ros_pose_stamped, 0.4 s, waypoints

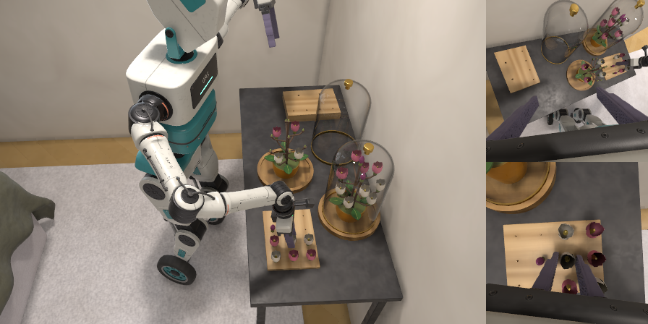R 546 -238 51, 20 4 -98, 20 -98 0, 37. L 281 325 445, 33 -27 -90, 18 -92 34, 128. Base. Camera 677 -1008 1336, -24 61 -75, 93 36 -1
right_pose: {position: {x: 0.5463, y: -0.2382, z: 0.0505}, orientation: {x: -0.990, y: -0.098, z: -0.103, w: 0.009}}
right_gripper: {position: 0.0372}
left_pose: {position: {x: 0.2814, y: 0.3248, z: 0.4450}, orientation: {x: 0.969, y: 0.117, z: 0.151, w: 0.157}}
left_gripper: {position: 0.1277}
base: {forward: 0.0000, left: 0.0000, turn_left: 0.000}

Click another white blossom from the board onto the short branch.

right_pose: {position: {x: 0.5464, y: -0.2382, z: 0.0453}, orientation: {x: -0.989, y: -0.098, z: -0.107, w: 0.007}}
right_gripper: {position: 0.0313}
left_pose: {position: {x: 0.2812, y: 0.3245, z: 0.4453}, orientation: {x: 0.969, y: 0.117, z: 0.151, w: 0.157}}
left_gripper: {position: 0.1278}
